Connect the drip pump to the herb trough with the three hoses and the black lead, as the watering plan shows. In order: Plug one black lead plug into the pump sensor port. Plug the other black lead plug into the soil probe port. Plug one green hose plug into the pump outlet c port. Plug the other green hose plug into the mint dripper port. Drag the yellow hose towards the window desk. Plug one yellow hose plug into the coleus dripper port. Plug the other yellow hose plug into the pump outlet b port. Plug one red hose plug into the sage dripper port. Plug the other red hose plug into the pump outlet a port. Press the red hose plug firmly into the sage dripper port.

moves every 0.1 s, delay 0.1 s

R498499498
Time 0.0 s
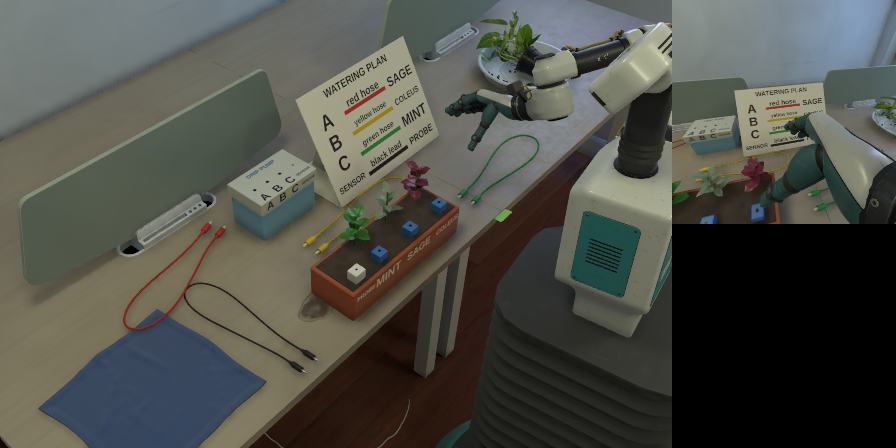C542 R573751604434575493469482594096t515488623i521606624m504606625r487607622l472604602e685695601

Rm500498500
Ri498500500m500481499r500489501l500498501
Ri496500500m500456485r500458494l502476507
Ri495500500m502445462r502437467l506446496
Rm502459456r503449447l507439468
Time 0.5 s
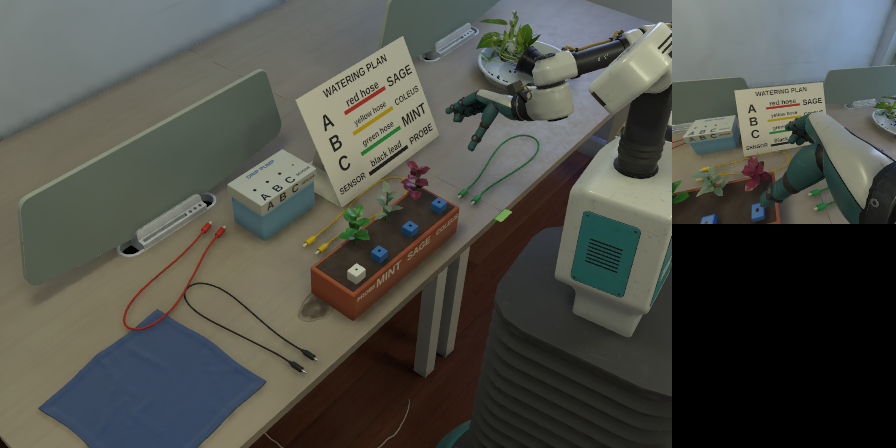C542 R573751604434575493469482594086t515488623i518605624m504572617r487577620l473589608e685695601

Ri498500500m502482469r502477457l505461455
R498498499l501489465
Rm500499494r500500496l500501484
Rm500500495r500500498l500501494
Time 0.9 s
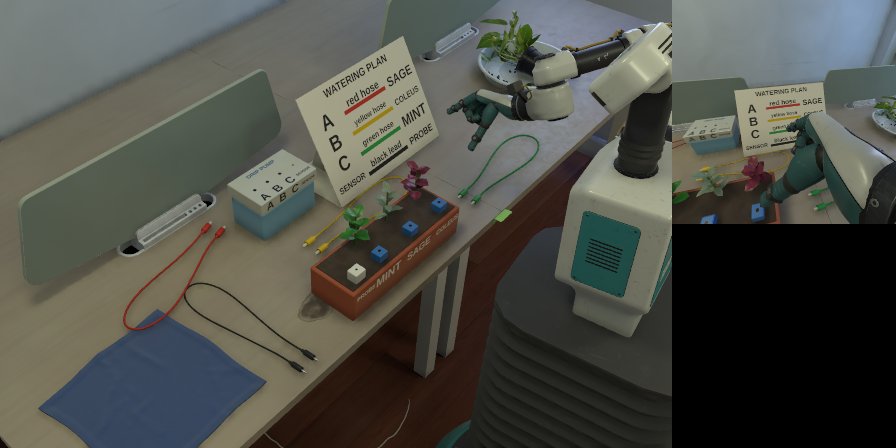C542 R573750604434575493469482594072t515488623i516605624m506543579r490540571l478538564e685694601

Rr500500495l501500497
R497498501499502501500r500500498
R496496505497504503500r500500498
R496494510495508505500r500500499
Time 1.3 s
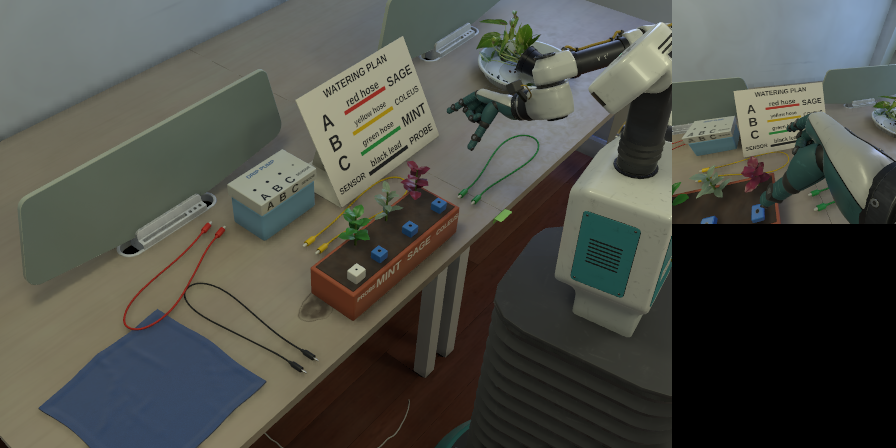C542 R572750605434575493471483594072t515488623i516605624m506544574r490540568l479539560e685695601

R496491514492511508500
R495490519489514510500
R495488524487516512500
R495488527485519515500
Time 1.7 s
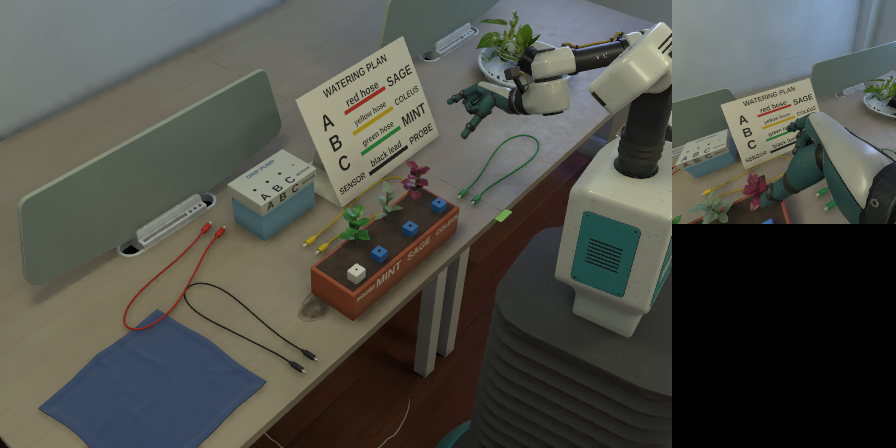C542 R571747611425566495487492599072t515488623i515605624m506544574r490540567l479539560e686699601

R497488531483522517500
R498489534480524519500
R500490536477525521500
R501493536474527523500
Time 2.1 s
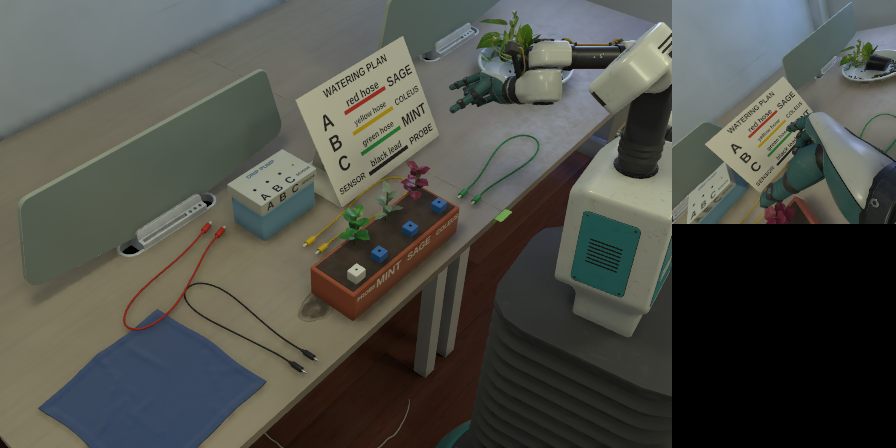C542 R570742625412546506516518597072t515488623i516605624m506544574r490540567l479539560e686710602

R502496536472529524500
R502500536469530525500
R502505534467531526500
R500511530465531526500
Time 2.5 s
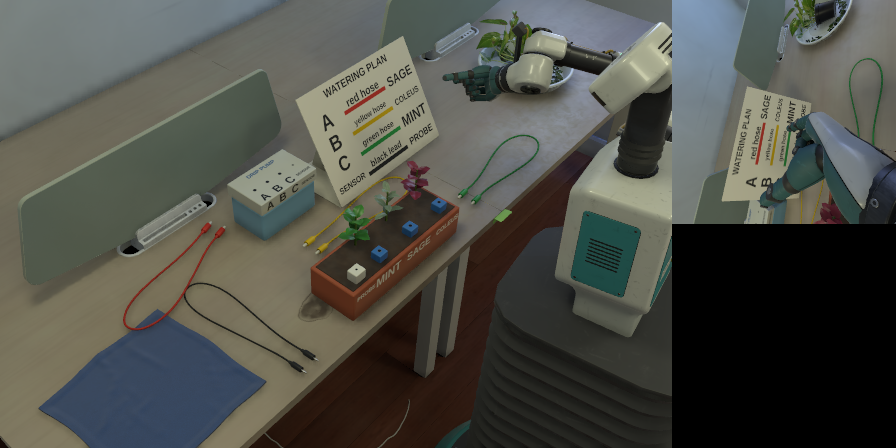C542 R571741640407522528536561571072t515488623i516606624m506544574r490540567l479539560e683725602

R498516524463531527500
R495521518461531526500
R490525510459530524500
R484528502457529522500
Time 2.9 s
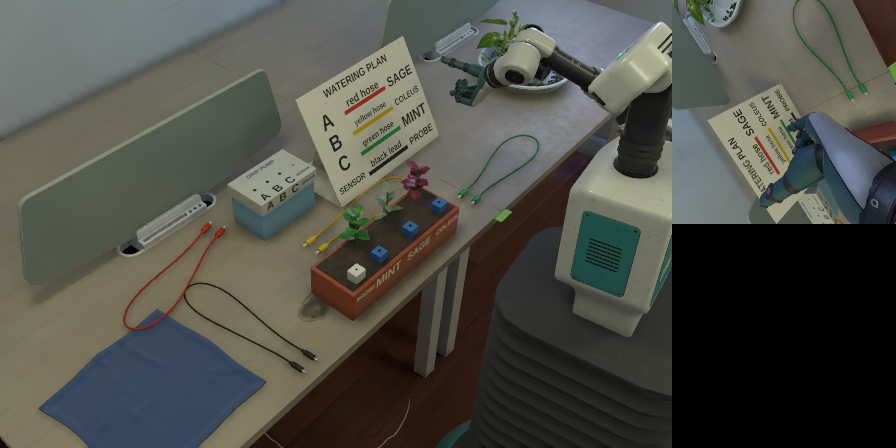C542 R571748651419513557526595515072t515488623i516606624m506544574r490540567l479539560e673741602

R478530493455528520500
R473529483455527517500
R467527473454525515500
R461523464453523511500
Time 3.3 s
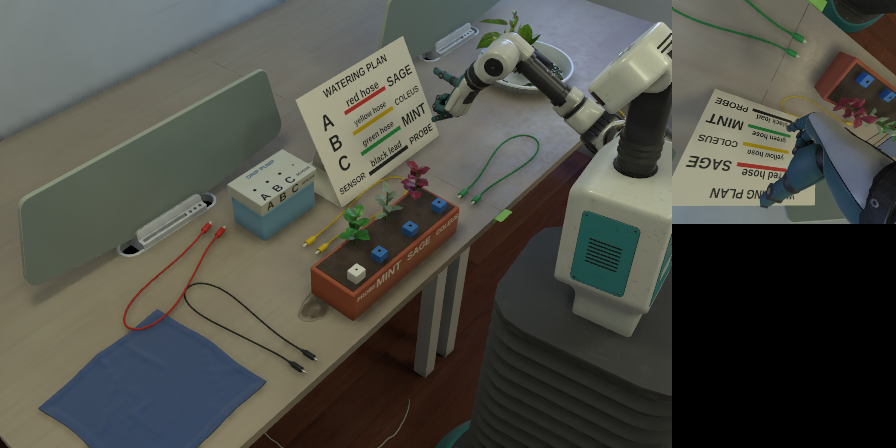C542 R562761648438535571494587452072t515488623i515606624m506544574r490540567l479539560e656755600

R458517456454520507500
R456511450455517503500
R456506444456514500500
R457501442457513497500
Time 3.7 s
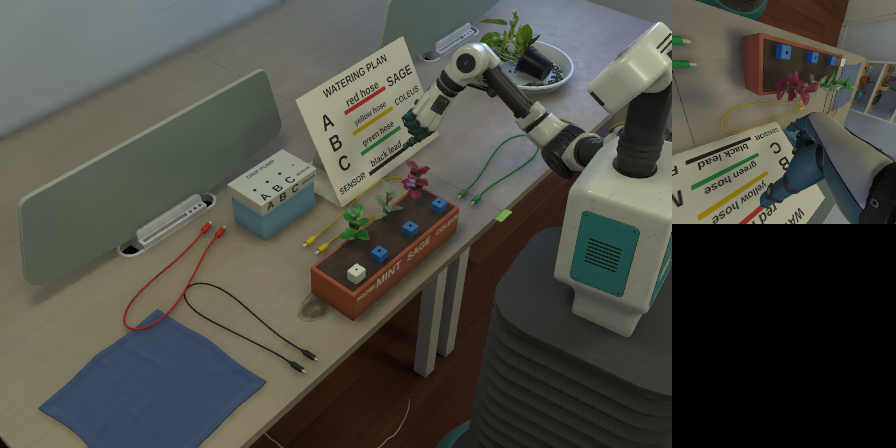C542 R546769631451570552470543415072t515488623i515606624m506544574r490540567l479539560e634761595

R461497442461511494500
R464493443464509491500
R467491444467508488500
R470490447470507486500
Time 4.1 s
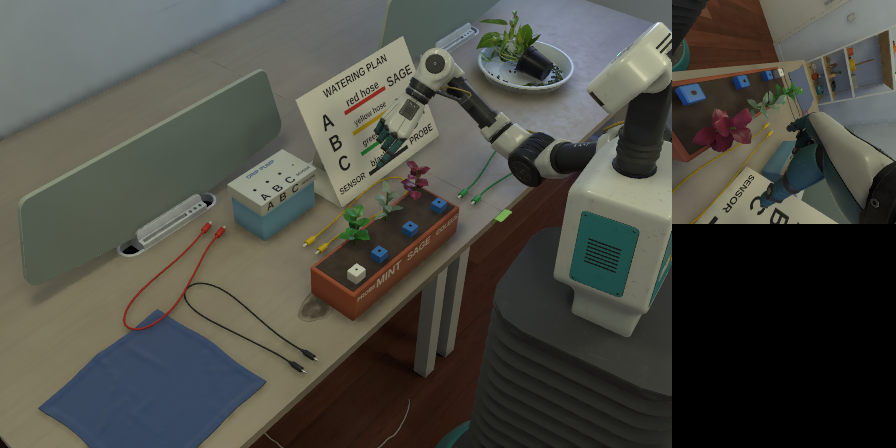C542 R531769607464592515459498409072t515488623i515606624m506544574r490540567l479539560e614761588

R474490451474506485500
R477490455477505485500
R480490458480505485500
R483491462483504486500
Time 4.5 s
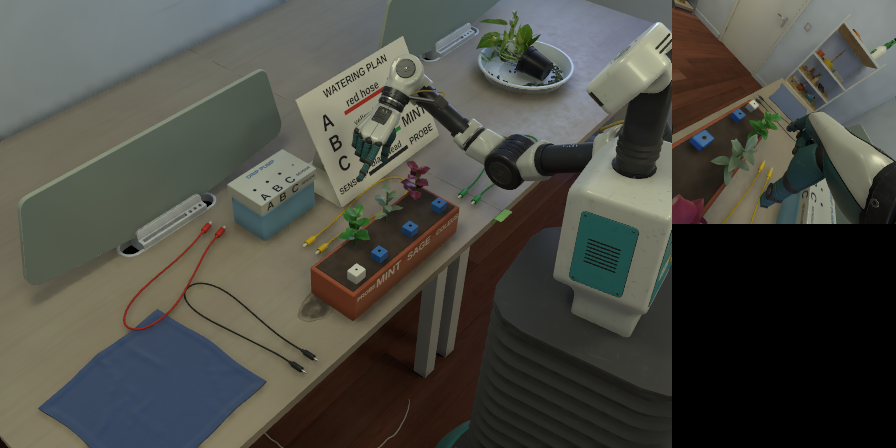C542 R521766587484597483449477417072t515488623i515606624m506544574r490540567l479539560e599758581

R485492465486503486500
R488492469488502487500
R490493474491502489500
R493494479492502491500
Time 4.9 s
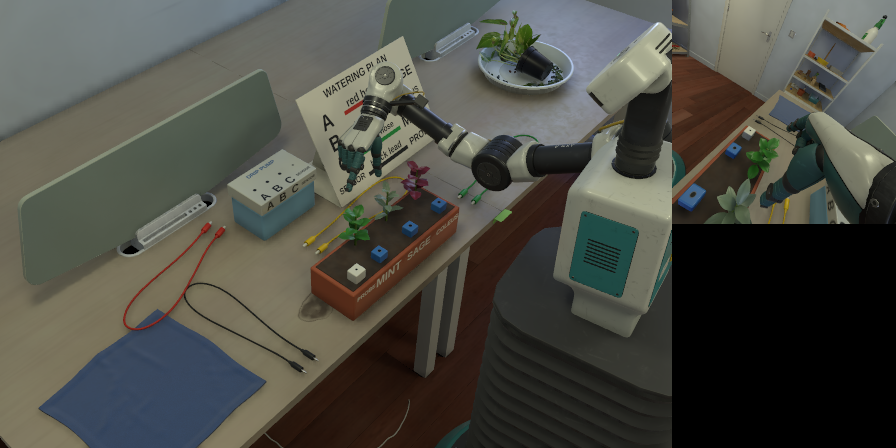C542 R516764574501594465441472424072t515488623i515606624m506544574r490540567l479539560e590754576

R495494484494501493500
R497495488496501496500
R498497492498500498500
hold
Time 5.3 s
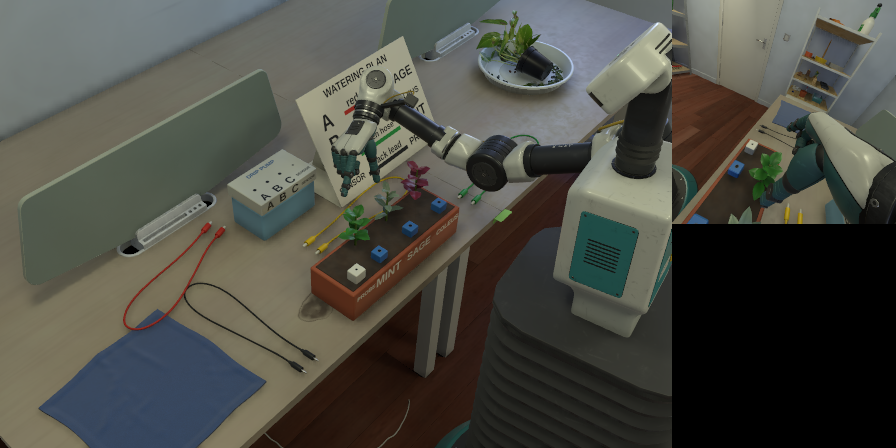C542 R515762568508590458437472427072t515488623i515606624m506544574r490540567l479539560e587752573

hold
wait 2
R501498499
R501497498
hold
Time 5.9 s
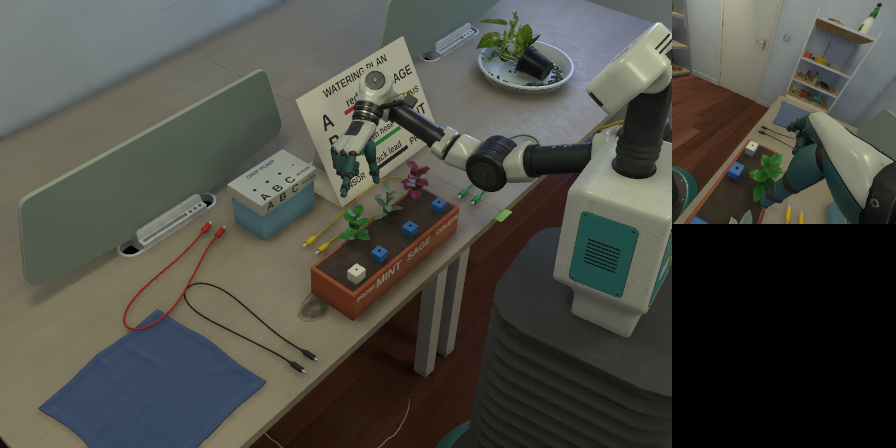C542 R515762567508590458437472427072t515488623i515606624m506544574r490540567l479539560e586752573

hold
hold
R500497498
R501490498e500491500
R501481498501500500500e501480500
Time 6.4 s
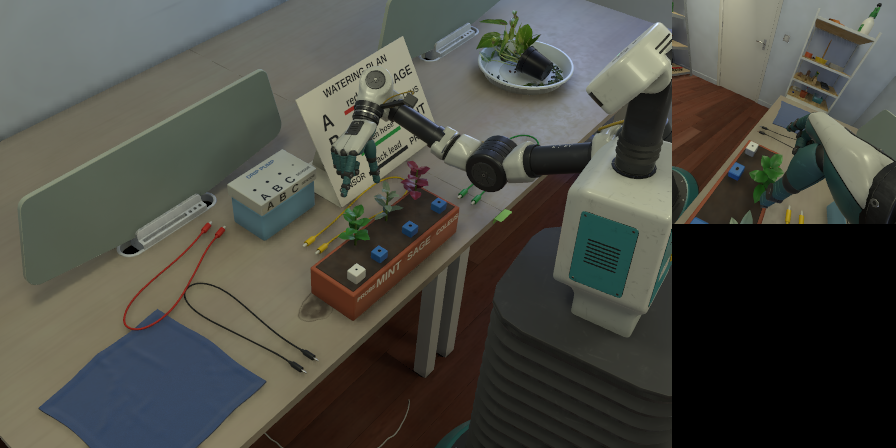C542 R515761567508590458437472427072t515488623i515606624m506544574r490540567l479539560e586752573

R501474499e502471500
R500476498e502470500
R500483498e502476500
Re501486500
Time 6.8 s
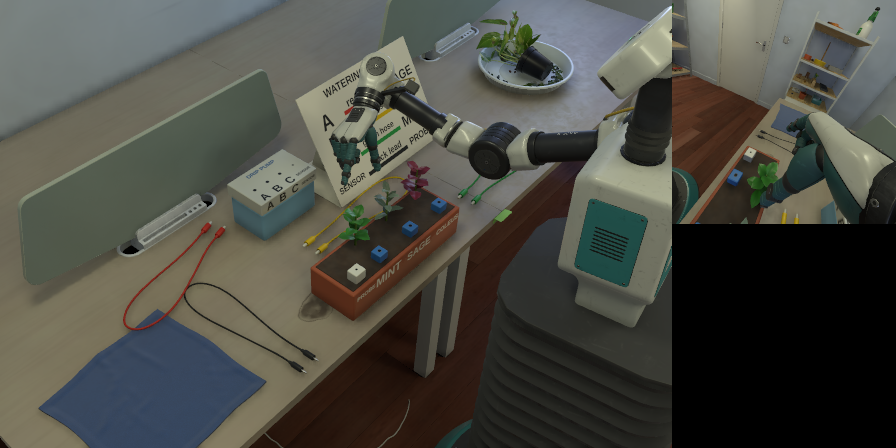C542 R515752567508591459437472427072t515488623i515606624m506544574r490540567l479539560e587743572

hold
hold
hold
hold
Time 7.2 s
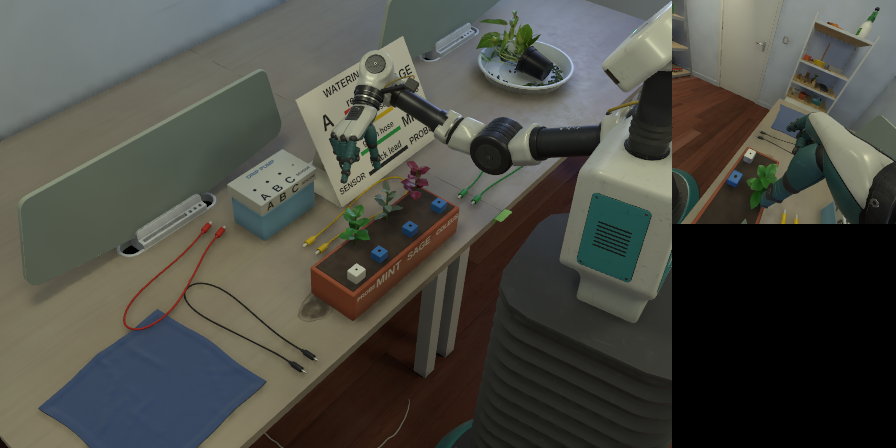C542 R515752567509591458437472427072t515488623i515606624m506544574r490540567l479539560e587740572

hold
B501502501
B503509503
B507521505
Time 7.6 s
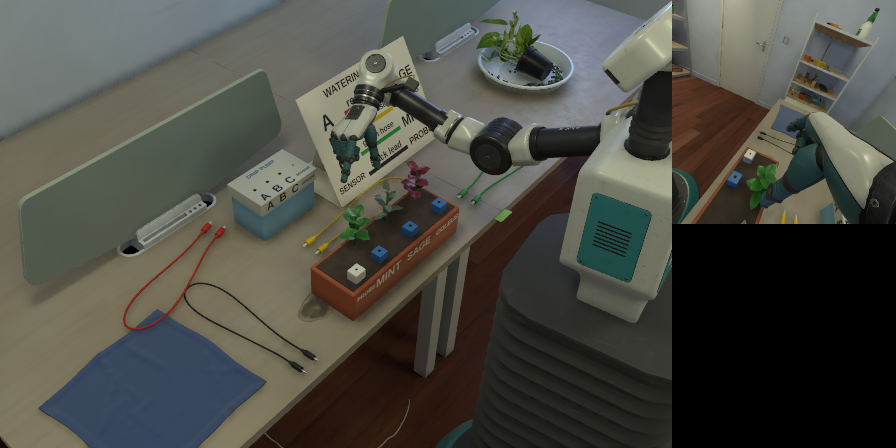C542 R514752567508591458437472427072t515488623i515606624m506544574r490540567l479539560e587740572

B511533508
B515544512
B518553515
B520559516
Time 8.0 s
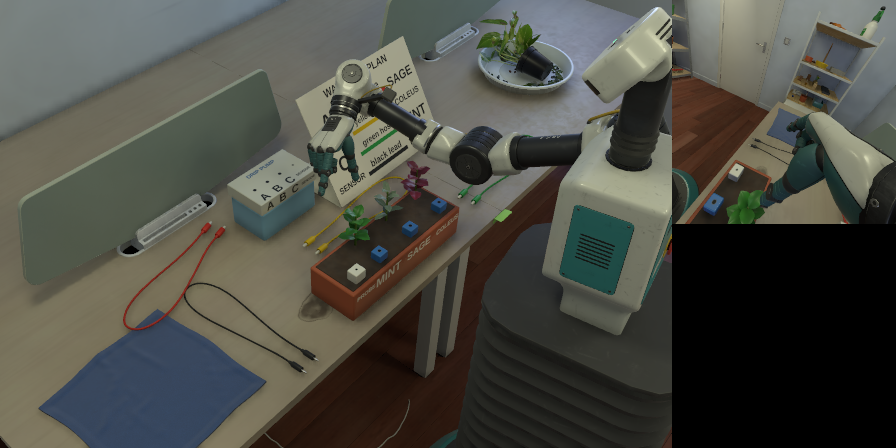C542 R500752554510591459439472425072t515488623i515606624m506544574r490540567l479539560e574740563

B521564517
R502498500 B521565518
B521565518
B520562517
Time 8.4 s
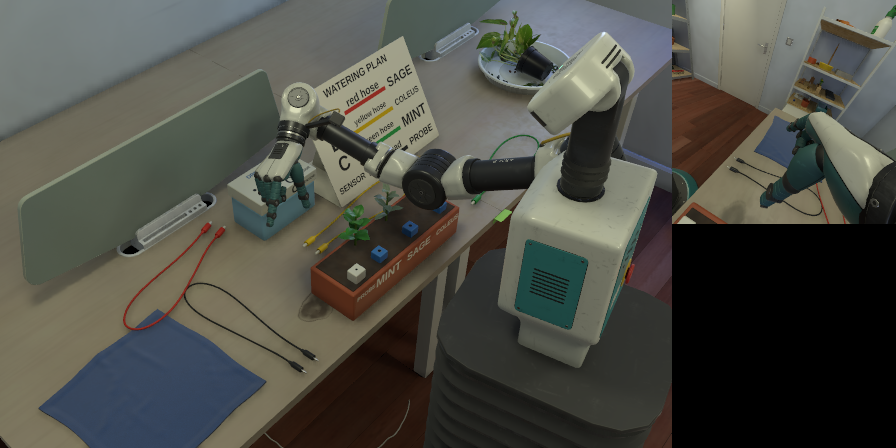C542 R474752532512591459443472422072t515488623i515606624m506544574r490540567l479539560e550740545

B518556515
B515547513
B513538511
B509527508
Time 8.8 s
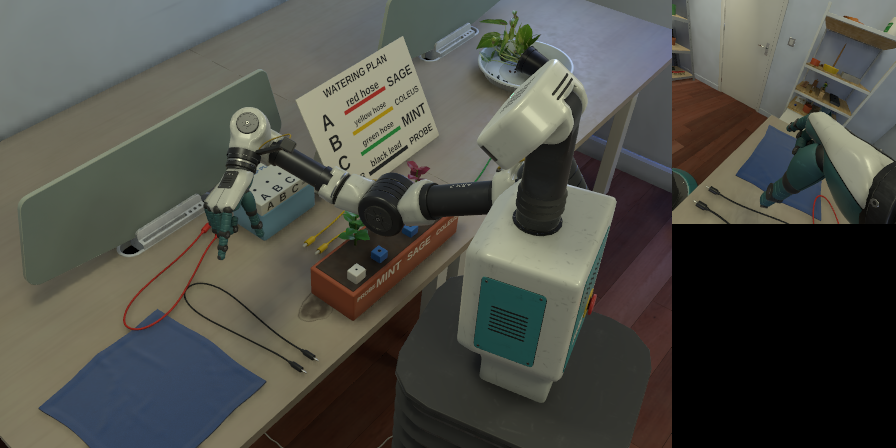C542 R454752511514591460446473420072t515488623i515606624m506544574r490540567l479539560e528740527

B505514504
hold
hold
hold
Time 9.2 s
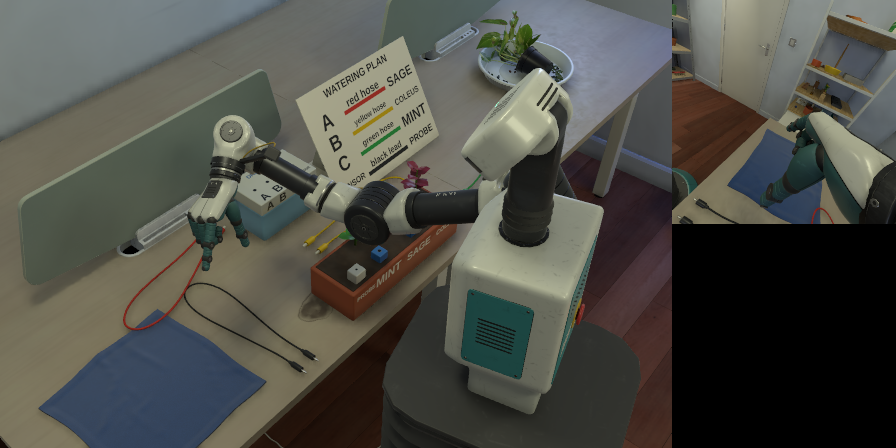C542 R450752506514591460447473419072t515488623i515606624m506544574r490540567l479539560e521740521

hold
hold
hold
hold
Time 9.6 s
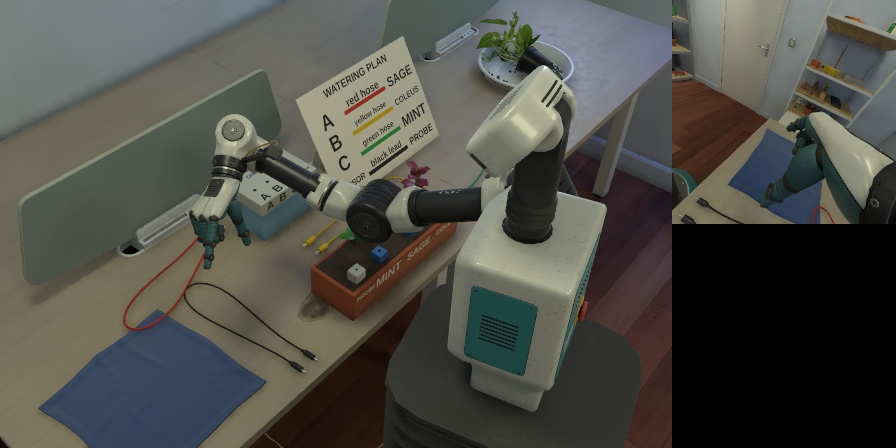C542 R450752507514591460447472420072t515488623i515606624m506544574r490540567l479539560e521740521

hold
hold
hold
hold
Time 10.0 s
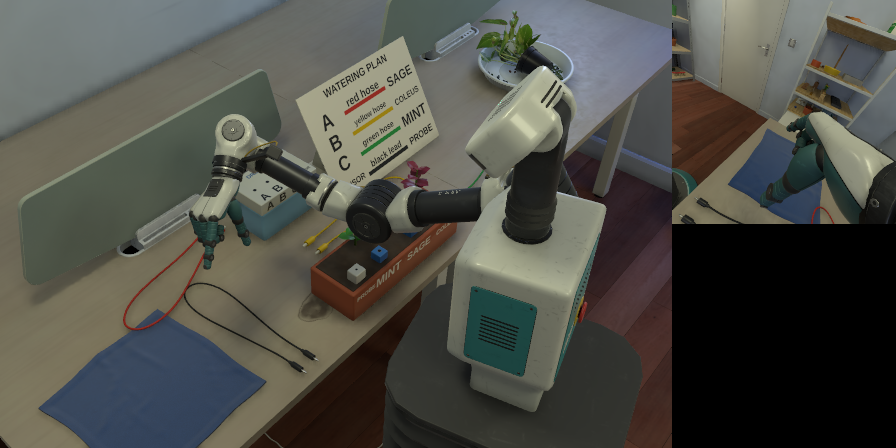C542 R450752507514591460447472420072t515488623i515606624m506544574r490540567l479539560e521740521

R501509497501499499500t500511501i500489501
R502520495502498498500
R504535492504496496500t500513501i500487500
R506543490505494495500t500510497i499487489
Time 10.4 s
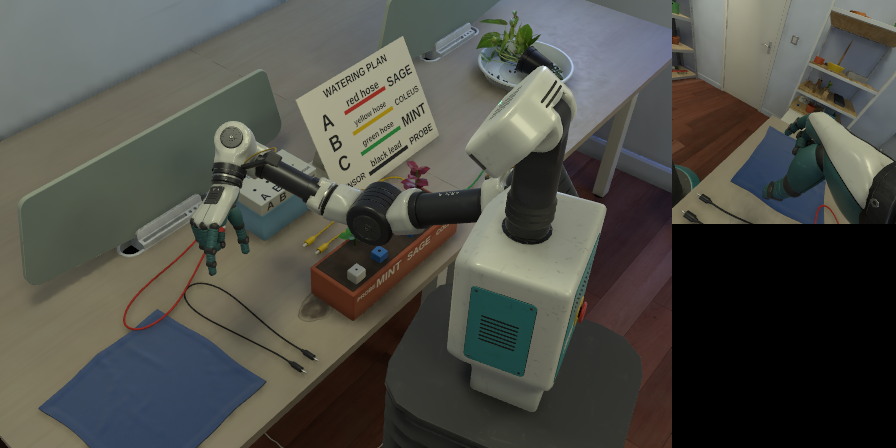C542 R450757506516591462448475418056t515498624i516595625m506544574r490540567l479539560e521741521

R510552487505491494500t500511490i500486484
R514558485506489493500t501513483i501489485
R518562484507487492500i502490492
R521562484508485492500t501511491i502490497
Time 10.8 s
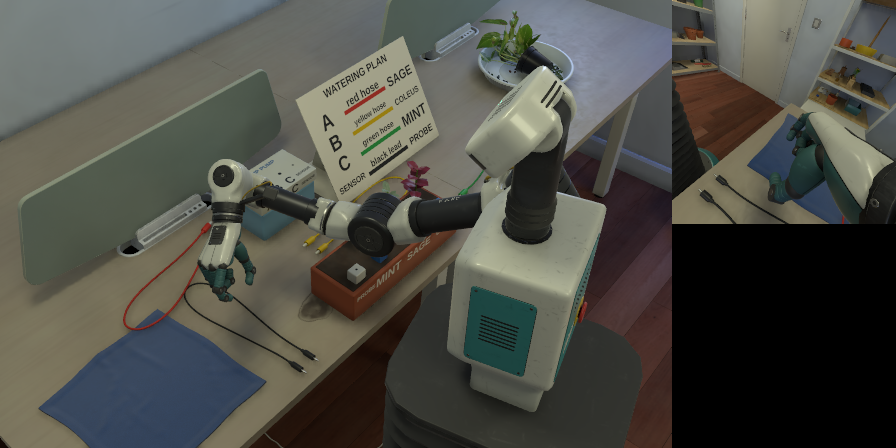C542 R455779502529591471457485411032t516513612i516578609m506544574r490540567l479539560e522744517

R524560485508485493500t501511497i501494499
R526557486507487494500t500507500i500499500
R527551487505490495500t500503498i501494498m500500499r500501498l500500499
R525543490503494497500t500498499i500498500m501500500r500501499
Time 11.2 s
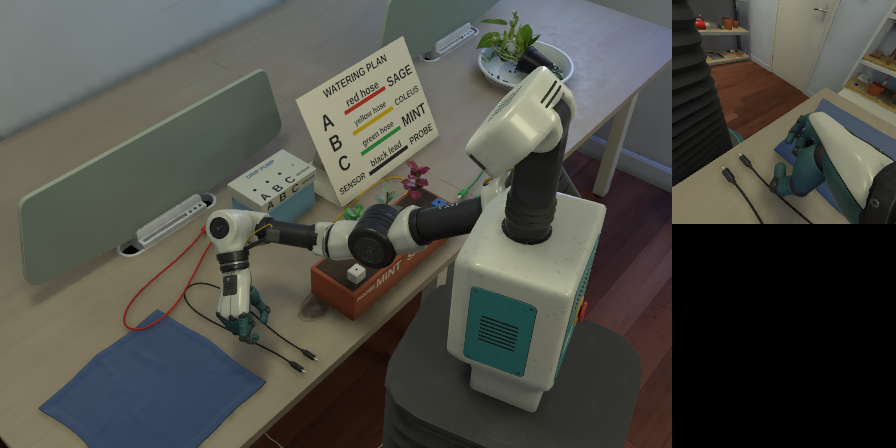C542 R465803497542590486474497403018t517524607i517570608m506544574r490540567l479539560e522747512

R519530493502497499500t500500499m500500501
R514520495t500505499i500496499m500500499
R507509497t501514496i502487494m500500497r500500497l500501498
Rt500502500i500498500m500500499r500499500l500501500
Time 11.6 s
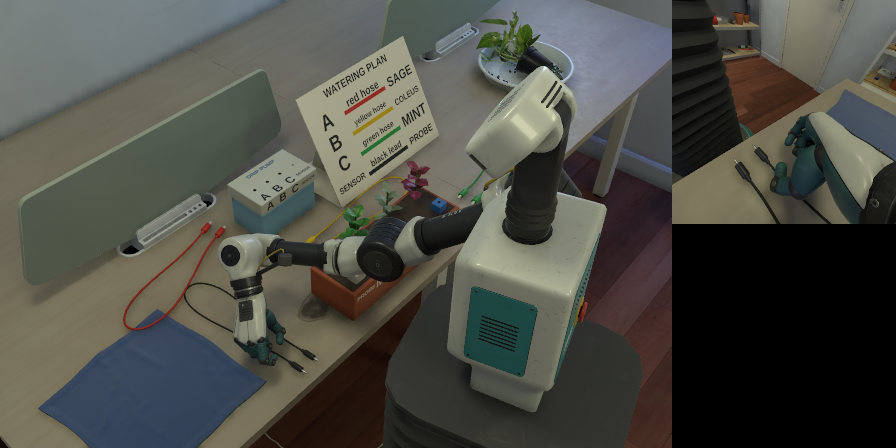C542 R472814495544589490478500402013t517526605i518565606m506544573r490540566l479539559e526753509

Rt500497502i499506503m500500502r500500501l500500501
Rm500500502
Rt500497501
R505500498i500501500
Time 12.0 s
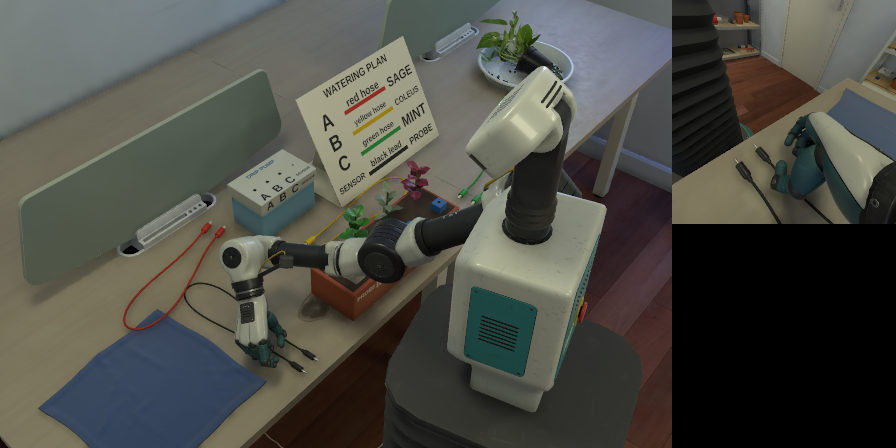C542 R472815495544589490478500402014t517526606i517568608m506543574r490540566l478539560e526754509

R512505497
R519510496
R520511495
R517512496
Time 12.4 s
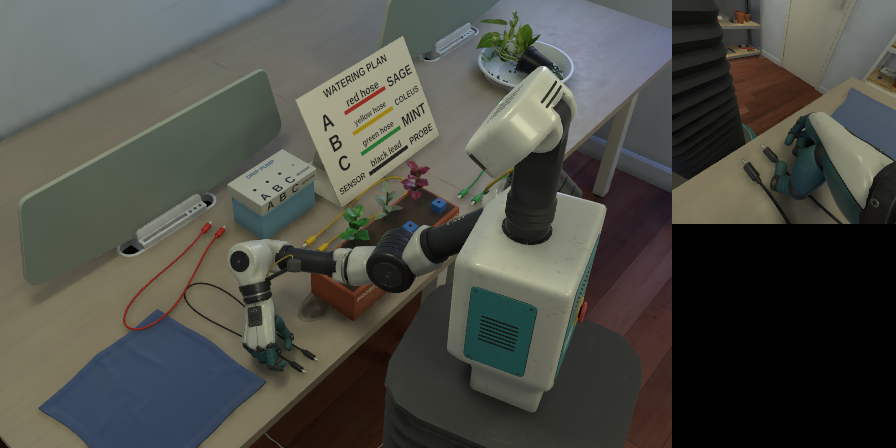C542 R477818494544589490478500402015t517526606i517568608m506543574r490540566l478539560e530759507

R510514497
R504514499
R501512499
R500508499
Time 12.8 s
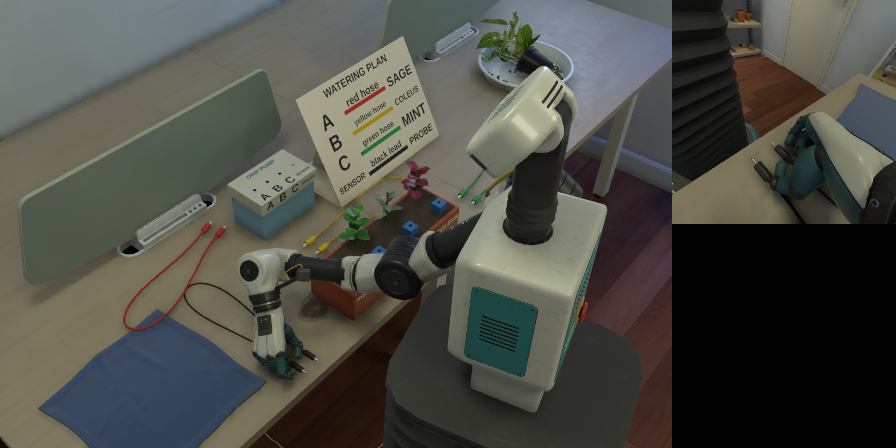C542 R480823493544589490478500402015t517526606i517568608m506543574r490540566l478539560e534763506

hold
hold
hold
Rt499505500i500495500
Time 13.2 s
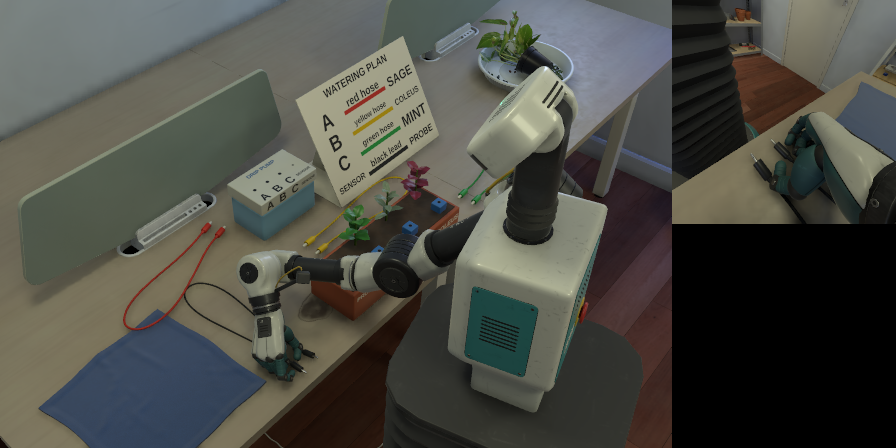C542 R480824493544589490478500402015t518526606i518568607m506543574r490540566l478539560e533762506

hold
R502501499
Ri500495500
Rt499503500
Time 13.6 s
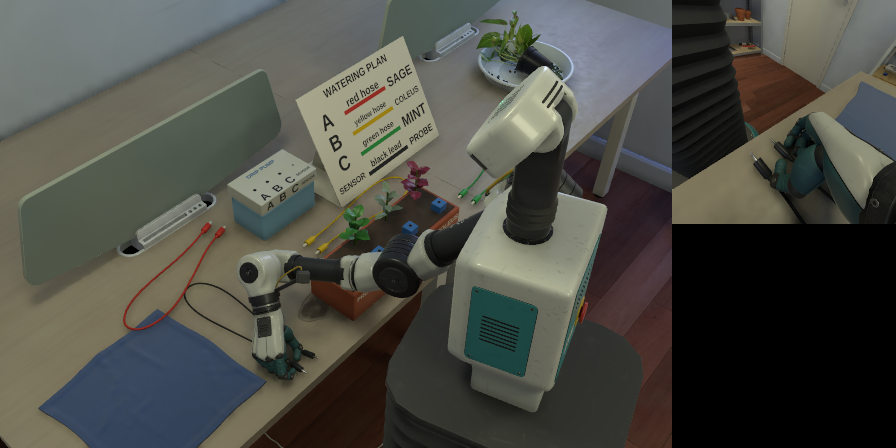C542 R480824494544589490478500402010t518528606i518563607m506543574r490540566l478539560e533762506

Rt499499500i500495500
Rt499498500i500495500
hold
Ri500496500
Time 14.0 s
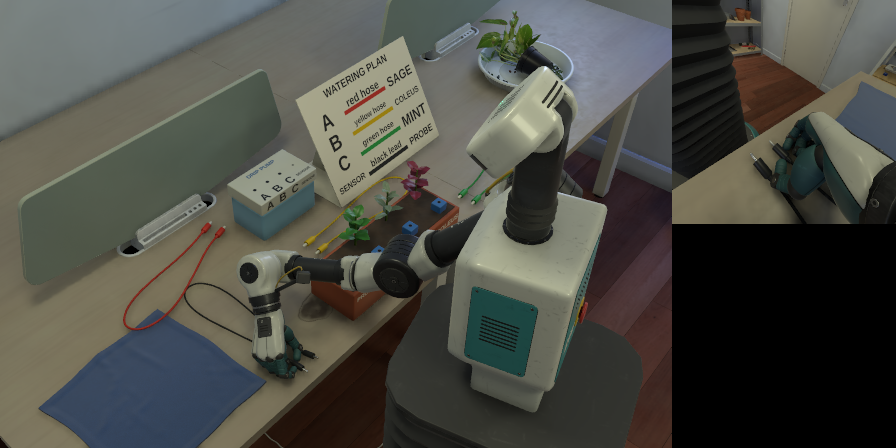C542 R480824493544589490478500402008t518528606i518558608m506543574r490540566l478539560e533762506

Ri500496500
Ri500495500
Rt499503500i500498499
Rt500509497i501494496m500500498r500500498l501500498
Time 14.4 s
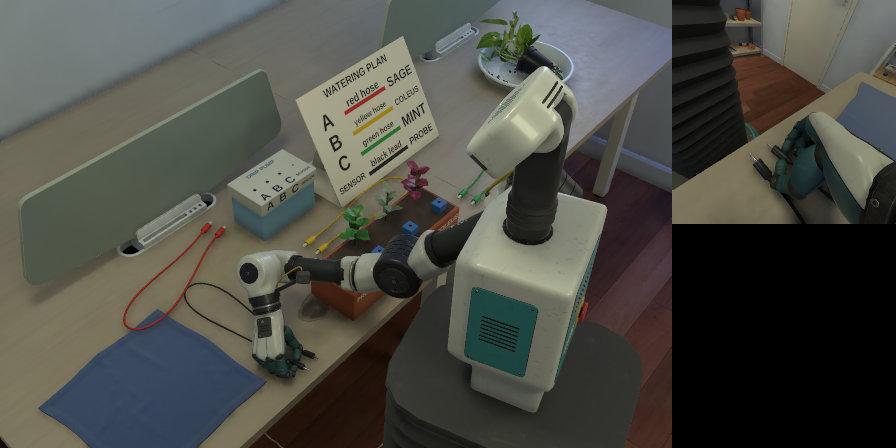C542 R480824493544589490478500402007t518527606i519554608m506543574r490540566l478539560e533762506

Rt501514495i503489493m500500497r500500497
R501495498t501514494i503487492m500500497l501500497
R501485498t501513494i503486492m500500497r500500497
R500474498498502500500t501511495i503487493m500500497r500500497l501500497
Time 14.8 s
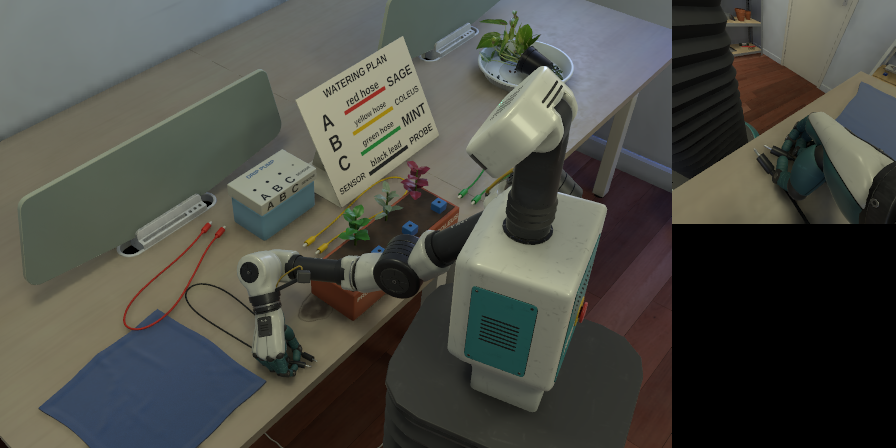C542 R480824494544589490478500402001t518533606i519555608m507543571r490540563l479539557e534762506

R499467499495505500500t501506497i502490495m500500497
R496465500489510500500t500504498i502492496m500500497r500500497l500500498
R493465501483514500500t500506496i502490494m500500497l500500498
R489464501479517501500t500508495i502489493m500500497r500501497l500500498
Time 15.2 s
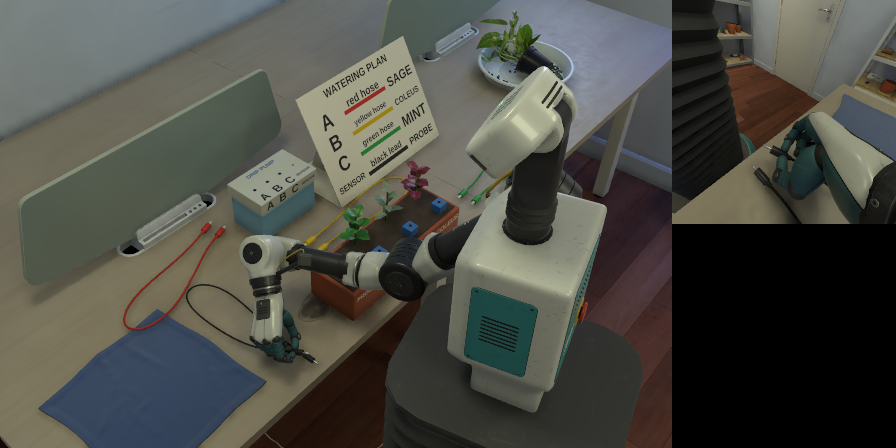C542 R479812493542588478469491405001t518533607i520555609m507544567r490540560l479539554e536764506

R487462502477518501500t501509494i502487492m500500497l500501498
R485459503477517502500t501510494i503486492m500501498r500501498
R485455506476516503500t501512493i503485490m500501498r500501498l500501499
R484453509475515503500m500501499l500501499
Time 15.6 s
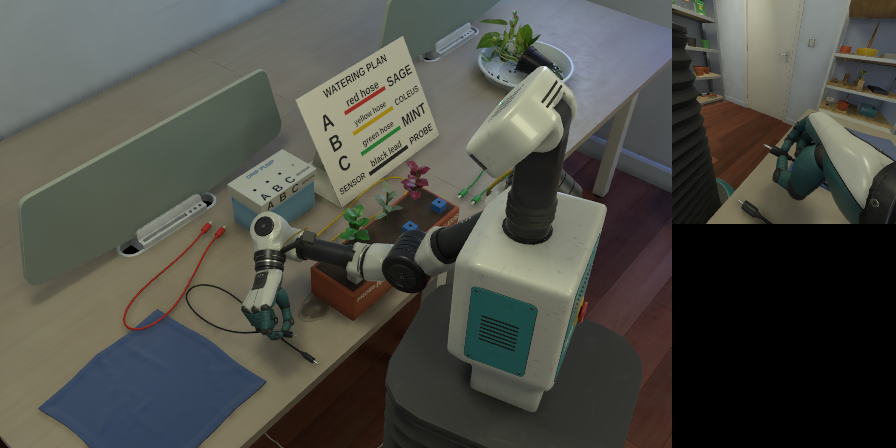C542 R473796493531577444450463422001t518534607i519555609m507544564r490541557l479540552e538764511

R485452512475514503500r499501499l500501499
R486450514474513504500r499502499l500501499
R487449517474512505500
R489449521473512505500
